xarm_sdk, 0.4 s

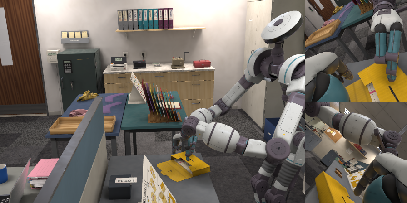R 621 17 871, 31 61 -73, 7 75 66, 17, tips 21 32 152, 23 84 155, 9 54 93. L 708 81 895, 1 -1 -100, -34 94 -2, 77, tips 22 7 153, 22 -127 153, 9 -54 93. Base. Camera 1187 1667 1714, -19 -94 -28, -98 20 -3
right.set_servo_cartesian([621.4, 16.7, 871.0, 138.0, 10.8, 164.9])
right.set_gripper_position(118)
right.move_thumb(21.4, 31.9, 152.3)
right.move_index(22.8, 83.6, 155.0)
right.move_middle(8.9, 54.1, 92.5)
left.set_servo_cartesian([707.8, 80.7, 895.3, -179.1, 0.4, -160.0])
left.set_gripper_position(553)
left.move_thumb(22.1, 6.9, 152.9)
left.move_index(21.8, -127.5, 153.5)
left.move_middle(8.7, -54.3, 92.8)
base.move(0.0, 0.0, 0.0)

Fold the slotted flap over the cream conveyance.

right.set_servo_cartesian([621.8, 17.0, 856.3, 138.1, 10.4, 165.0])
right.set_gripper_position(344)
right.move_thumb(22.6, 0.1, 153.4)
right.move_index(22.7, 83.7, 155.1)
right.move_middle(8.9, 54.0, 92.5)
left.set_servo_cartesian([730.2, 93.1, 894.8, -179.4, 0.2, -145.0])
left.set_gripper_position(375)
left.move_thumb(21.5, -11.3, 153.1)
left.move_index(21.1, -110.2, 154.9)
left.move_middle(8.7, -54.6, 92.3)
base.move(0.0, 0.2, 0.0)
